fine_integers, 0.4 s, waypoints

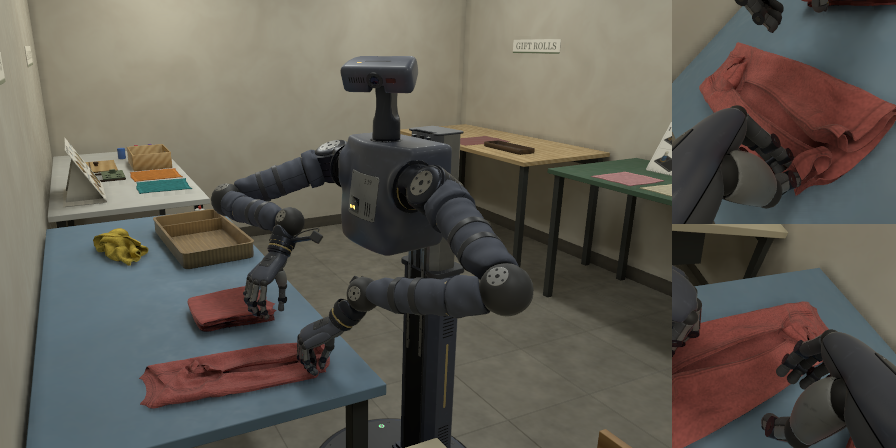R 393 24 106, -1 11 -99, 93 37 3, 42, tips 15 19 125, 21 75 125, 4 75 125, -13 76 122, -27 78 109. L 354 170 21, -4 -9 -99, -82 57 -2, 1, tips 16 -37 125, 21 -53 126, 4 -53 126, -13 -47 122, -28 -49 109. Base. Camera 905 1227 724, -48 -83 -30, -87 50 -1
39336,2373,10642,-17230,-25381,-1237,4158,1492,1861,12455,2104,7514,12530,411,7525,12518,-1276,7613,12195,-2711,7786,10916,35358,16981,2119,14207,-27125,986,71,1647,-3703,12470,2144,-5257,12633,448,-5290,12563,-1254,-4676,12169,-2800,-4928,10915,0,0,0

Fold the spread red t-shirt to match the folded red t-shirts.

35592,2693,10042,-17128,-25396,-1131,4135,1514,1845,12416,2108,7515,12503,367,7499,12520,-1278,7594,12192,-2795,7718,10918,35348,17053,2045,14218,-27140,859,0,2038,-7602,10344,1852,-2810,11503,471,-4086,11931,-1254,-4670,12169,-2786,-4974,10912,0,1,-13
